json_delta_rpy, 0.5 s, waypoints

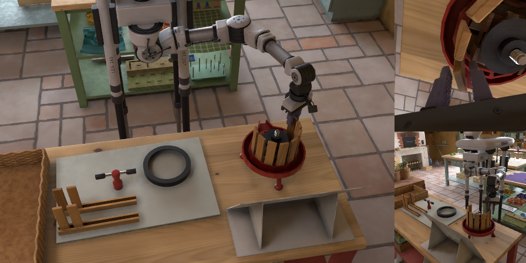R 594 499 201, 0 0 -100, 50 -86 0, 26. Base. Camera 1698 -50 1439, -66 11 -74, 16 99 0

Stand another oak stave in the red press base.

{"arm": {"position": {"x": 0.6, "y": -2.2, "z": 29.7}, "rotation": {"roll": 0.1, "pitch": 0.1, "yaw": 0.0}}, "base": {"forward": -0.1, "left": -0.1, "turn_left": 0.0}}
